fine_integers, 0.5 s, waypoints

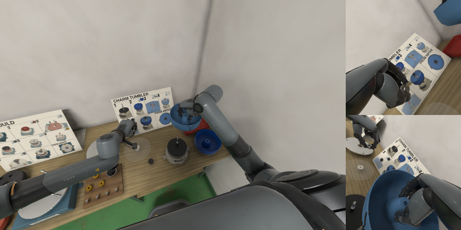R 517 -190 281, -1 0 -100, 83 55 -1, 31, tips 16 19 124, 25 66 124, 6 68 125, -14 43 56. L 535 105 222, 33 -8 -94, -90 28 -33, 14, tips 16 -30 123, 25 -62 124, 6 -60 125, -14 -43 57. Base. Head -14 49. Camera 127 -20 770, 64 -16 -75, -25 -97 0
51708,-18955,28078,-14868,-27610,129,3132,1621,1912,12352,2528,6634,12450,560,6754,12463,-1355,4270,5628,53547,10503,22247,-17231,23307,-3845,1445,1640,-3028,12312,2487,-6200,12433,560,-6047,12450,-1356,-4286,5665,0,0,0,-2507,8484

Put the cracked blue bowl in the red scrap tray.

61120,-26930,27778,-18676,-25298,166,1678,1835,3827,11961,2430,5713,12173,560,5902,12152,-1325,4141,5747,53503,10542,22274,-17252,23344,-3746,0,1648,-3783,12164,2488,-5755,12383,560,-5561,12202,-1342,-4249,5664,-13,2,-1,-2503,8485
